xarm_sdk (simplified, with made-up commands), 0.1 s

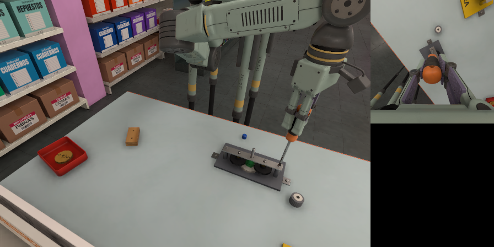R 531 429 211, 0 0 -100, 94 -33 0, 29. Base. Camera 1002 440 520, -64 -45 -63, -57 82 0
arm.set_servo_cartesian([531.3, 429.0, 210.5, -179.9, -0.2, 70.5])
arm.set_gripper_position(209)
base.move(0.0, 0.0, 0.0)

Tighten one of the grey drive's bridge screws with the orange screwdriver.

arm.set_servo_cartesian([532.2, 428.9, 209.5, -179.9, -0.3, 39.1])
arm.set_gripper_position(0)
